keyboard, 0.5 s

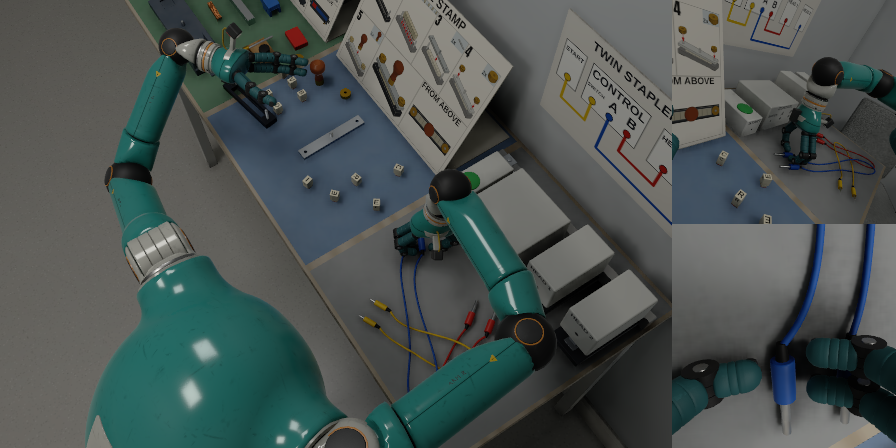R 89 1307 636, -18 98 -1, -98 -18 -5, 24, tips 0 -21 129, 12 20 130, -12 20 130. L -167 1058 879, 92 7 -38, -33 -39 -86, 126, tips 0 75 145, 12 -74 147, -12 -74 147. Base. Camera 1310, -6 88 47, 100 7 0

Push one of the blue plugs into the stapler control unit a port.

R> f2 x10 thumb 0 5 0 index 0 -7 0 middle 0 -7 0
